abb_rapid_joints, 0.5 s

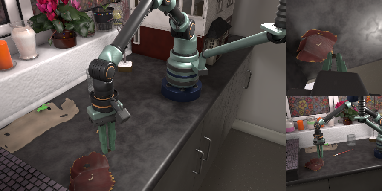R joints -47 48 71 60 117, 358 387 95, 1 1 -100, -94 -34 -1, 11. Camera 380 912 584, -19 -83 -53, -98 22 0
MoveAbsJ [-47.2,47.6,71.0,60.4,117.3], vmax, fine, tool0;
g_MoveTo 10.7;

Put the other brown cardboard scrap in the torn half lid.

MoveAbsJ [-46.0,69.0,44.2,64.7,86.7], vmax, fine, tool0;
g_MoveTo 9.8;
